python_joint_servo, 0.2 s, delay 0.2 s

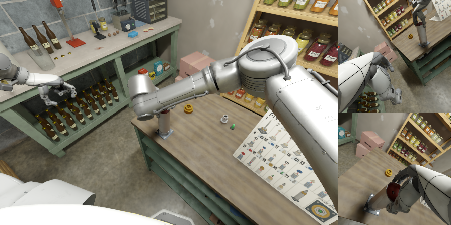R joints 98 3 -100 92 68 -91 144, 557 177 189, 0 0 -100, 85 -52 0, 66, tips 12 9 134, 26 91 135, 7 92 135, -11 43 71. L joints -32 86 28 107 109 -57 -29, 434 600 252, -4 -6 -100, -86 50 0, 37, tips 13 -14 128, 16 -88 129, 7 -47 80, -11 -43 71. Torso joints 871. Base. Camera 129 28 706, 62 18 -76, 28 -96 0
right.servo_j([1.709, 0.053, -1.744, 1.612, 1.195, -1.582, 2.518])
right.gripper.move(0.066)
right.move_thumb(0.012, 0.009, 0.134)
right.move_index(0.026, 0.091, 0.135)
right.move_middle(0.007, 0.092, 0.135)
right.move_ring(-0.011, 0.043, 0.071)
left.servo_j([-0.553, 1.494, 0.489, 1.872, 1.899, -0.990, -0.511])
left.gripper.move(0.037)
left.move_thumb(0.013, -0.014, 0.128)
left.move_index(0.016, -0.088, 0.129)
left.move_middle(0.007, -0.047, 0.080)
left.move_ring(-0.011, -0.043, 0.071)
torso.move(0.871)
base.move(0.000, 0.000, 0.000)

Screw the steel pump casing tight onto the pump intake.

right.servo_j([1.713, 0.267, -1.886, 1.833, 0.769, -1.054, 1.963])
right.gripper.move(0.065)
right.move_thumb(0.012, 0.011, 0.134)
right.move_index(0.026, 0.092, 0.135)
right.move_ring(-0.011, 0.043, 0.070)
left.servo_j([-0.550, 1.494, 0.480, 1.869, 1.899, -0.987, -0.515])
left.move_ring(-0.011, -0.044, 0.070)
torso.move(0.873)
